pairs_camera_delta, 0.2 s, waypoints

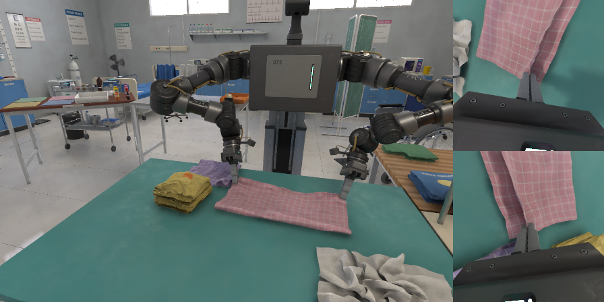R 34 113 970, 9 98 -19, -30 -15 -94, 2. L 401 155 870, -38 92 -7, 16 14 98, 2. Base. Camera 1277, 0 -93 -37

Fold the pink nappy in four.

R: position x=+0 y=+0 z=+0 rotation rx=-0.1 ry=+0.0 rz=+0.0 grip=-2 | L: position x=-1 y=+0 z=-1 rotation rx=-0.1 ry=+0.0 rz=+0.0 grip=-2 | base forward=+0 left=+0 turn_left=+0.0
